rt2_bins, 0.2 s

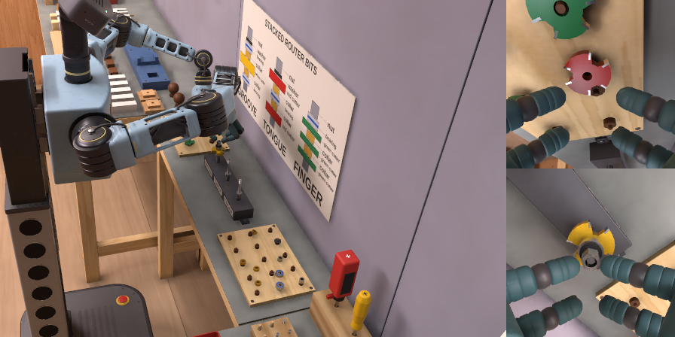R 468 87 106, 0 0 -100, -79 62 0, 13, tips 19 -15 109, 19 15 110, -19 14 109, -19 -14 109. L 472 315 42, -5 -38 -92, 97 -24 4, 35, tips 19 26 110, 19 -25 110, -19 -25 109, -19 25 109. Base. Camera 6 -1347 1044, 31 76 -57, 94 -32 9

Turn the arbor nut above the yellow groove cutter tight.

0 121 129 128 128 128 216 224 128 128 128 128 128 128 128 128 128 128 128 128 128 128 128 128 128 128 176 128 128 128 128 128 128 128 128 128 128 128 128 128 128 128
